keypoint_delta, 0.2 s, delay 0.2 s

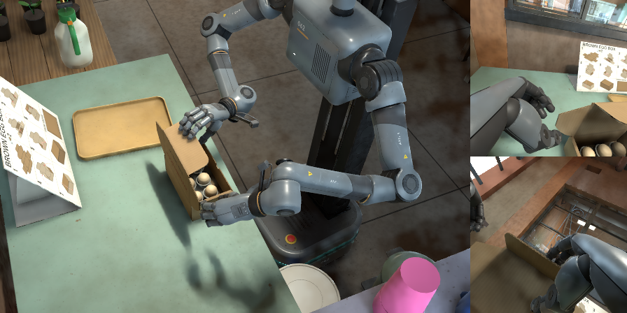R -70 1096 990, -63 49 -61, -34 -87 -35, 62, tips 17 6 124, 27 87 125, 6 84 125, -16 84 121. L -6 1097 764, -39 70 60, 84 0 54, 31, tips 17 -23 124, 26 -71 125, 6 -70 124, -15 -71 121. Base. Camera 2080, 3 76 64, 100 -4 0

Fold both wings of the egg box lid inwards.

R486461498522527523504533505t500500500i500499500m500503500r500503500 L500500500496501497504501502t500499499i500500500r500500500 B500500500
